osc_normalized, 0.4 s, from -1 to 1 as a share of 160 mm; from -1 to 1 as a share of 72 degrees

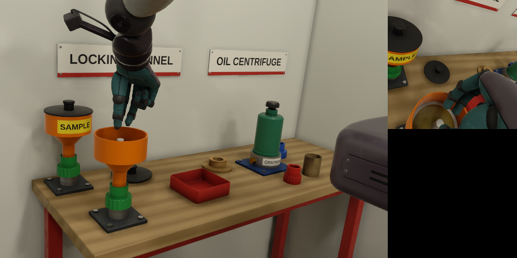R 545 248 213, 10 10 -99, 70 -72 -1, 21, tips 15 29 124, 24 65 125, 5 64 125, -10 40 60, -22 41 54. Base. Camera -126 599 408, 76 -60 -26, -60 -80 9

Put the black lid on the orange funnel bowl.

[-0.001, -0.002, 0.030, 0.000, 0.000, 0.000, 0.58, 0.000, 0.000, 0.000, 0.000, 0.000, 0.000, 0.006, -0.002, 0.000, 0.001, -0.003, 0.025, 0.010, -0.010, 0.033, 0.000, 0.000, 0.000]
